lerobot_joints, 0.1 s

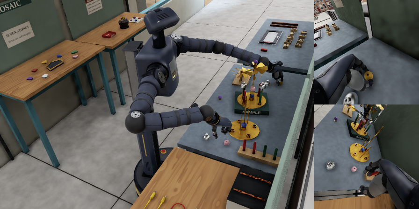R joints 26 89 -33 121 100 -49 -24, 421 -320 143, 1 0 -100, 64 77 0, 37, tips 15 21 124, 24 73 126, 7 73 125, -10 40 66, -22 39 60. L joints 69 36 -82 47 42 -49 97, 757 406 20, 32 -20 -93, -51 -86 0, 12, tips 15 -27 125, 15 -64 125, 6 -44 72, -10 -40 64, -21 -39 58. Torso joints 724. Base. Camera 503 -1385 1103, -28 76 -58, 96 27 -11
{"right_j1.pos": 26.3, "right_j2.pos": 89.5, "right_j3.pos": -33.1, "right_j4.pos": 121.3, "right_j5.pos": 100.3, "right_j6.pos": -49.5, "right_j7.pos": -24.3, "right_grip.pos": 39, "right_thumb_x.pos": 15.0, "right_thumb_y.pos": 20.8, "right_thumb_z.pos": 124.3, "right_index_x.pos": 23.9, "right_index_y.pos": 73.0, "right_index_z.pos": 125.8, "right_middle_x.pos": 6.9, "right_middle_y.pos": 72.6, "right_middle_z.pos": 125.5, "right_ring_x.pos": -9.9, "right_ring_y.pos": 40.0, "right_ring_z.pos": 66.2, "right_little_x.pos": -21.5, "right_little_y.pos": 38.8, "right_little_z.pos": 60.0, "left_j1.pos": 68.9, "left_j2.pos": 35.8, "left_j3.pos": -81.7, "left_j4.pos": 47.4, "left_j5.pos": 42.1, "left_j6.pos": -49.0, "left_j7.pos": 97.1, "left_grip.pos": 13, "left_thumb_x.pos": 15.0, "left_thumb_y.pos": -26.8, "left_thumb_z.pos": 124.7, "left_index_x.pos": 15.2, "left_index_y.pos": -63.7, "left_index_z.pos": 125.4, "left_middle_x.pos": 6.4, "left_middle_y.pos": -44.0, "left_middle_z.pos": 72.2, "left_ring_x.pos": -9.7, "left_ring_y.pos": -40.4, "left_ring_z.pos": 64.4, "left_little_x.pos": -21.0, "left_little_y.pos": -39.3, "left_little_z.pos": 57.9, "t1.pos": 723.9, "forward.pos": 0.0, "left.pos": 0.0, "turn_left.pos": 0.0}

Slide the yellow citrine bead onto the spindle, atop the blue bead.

{"right_j1.pos": 26.2, "right_j2.pos": 89.6, "right_j3.pos": -33.1, "right_j4.pos": 121.3, "right_j5.pos": 100.4, "right_j6.pos": -49.4, "right_j7.pos": -24.4, "right_grip.pos": 39, "right_thumb_x.pos": 15.2, "right_thumb_y.pos": 20.6, "right_thumb_z.pos": 124.3, "right_index_x.pos": 23.8, "right_index_y.pos": 73.4, "right_index_z.pos": 125.9, "right_middle_x.pos": 6.8, "right_middle_y.pos": 73.0, "right_middle_z.pos": 125.4, "right_ring_x.pos": -10.0, "right_ring_y.pos": 40.1, "right_ring_z.pos": 66.0, "right_little_x.pos": -21.3, "right_little_y.pos": 38.7, "right_little_z.pos": 60.0, "left_j1.pos": 69.2, "left_j2.pos": 35.9, "left_j3.pos": -81.6, "left_j4.pos": 47.7, "left_j5.pos": 42.1, "left_j6.pos": -49.5, "left_j7.pos": 96.9, "left_grip.pos": 0, "left_thumb_x.pos": 16.0, "left_thumb_y.pos": -40.8, "left_thumb_z.pos": 121.7, "left_index_x.pos": 17.2, "left_index_y.pos": -51.7, "left_index_z.pos": 122.4, "left_middle_x.pos": 6.4, "left_middle_y.pos": -44.0, "left_middle_z.pos": 69.2, "left_ring_x.pos": -9.7, "left_ring_y.pos": -40.4, "left_ring_z.pos": 61.3, "left_little_x.pos": -20.0, "left_little_y.pos": -39.3, "left_little_z.pos": 54.9, "t1.pos": 723.9, "forward.pos": -0.1, "left.pos": 0.0, "turn_left.pos": 0.0}
